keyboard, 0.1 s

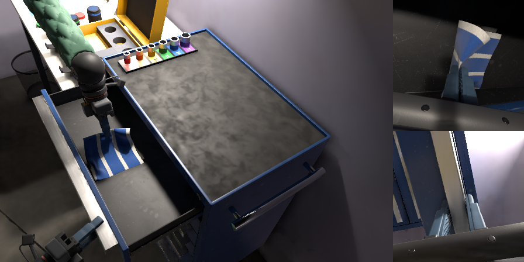R -174 772 350, 64 0 77, 0 -100 0, 24. L -206 765 645, 18 94 -27, 52 -33 -79, 3. Base. Camera 1688, 7 75 66, 100 -9 0

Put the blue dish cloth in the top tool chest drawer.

R> x12 L> a8 f10 w12 k2 l1 x3
